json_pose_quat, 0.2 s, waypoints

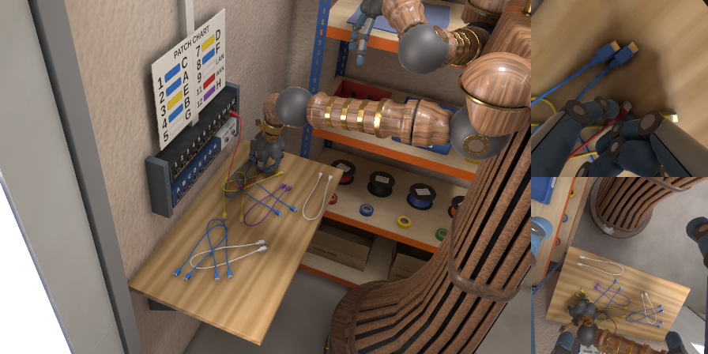R 355 -166 592, -19 15 -97, 43 90 5, 195, tips 0 -110 179, 109 0 179, 0 109 179, -109 0 179. L 704 -156 22, 16 -11 -98, -6 -99 10, 0, tips 0 -21 146, 14 -1 180, 0 24 105, -13 0 179. Base. Camera 266 1226 1254, 22 -72 -66, -94 -34 5
{"right": {"position": [0.355, -0.166, 0.592], "rotation": [0.112, -0.218, -0.968, -0.052], "gripper": 0.195, "thumb": [0.000, -0.110, 0.179], "index": [0.109, 0.000, 0.179], "middle": [0.000, 0.109, 0.179], "ring": [-0.109, 0.000, 0.179]}, "left": {"position": [0.704, -0.156, 0.022], "rotation": [0.053, 0.995, -0.025, 0.084], "gripper": 0.000, "thumb": [0.000, -0.021, 0.146], "index": [0.014, -0.001, 0.180], "middle": [0.000, 0.024, 0.105], "ring": [-0.013, 0.000, 0.179]}, "base": [0.000, 0.000, 0.000]}

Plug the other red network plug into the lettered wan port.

{"left": {"position": [0.704, -0.156, 0.021], "rotation": [0.052, 0.995, -0.026, 0.085], "thumb": [0.000, -0.026, 0.140], "index": [0.006, 0.001, 0.178], "middle": [0.000, 0.025, 0.111], "ring": [-0.006, 0.000, 0.177]}}
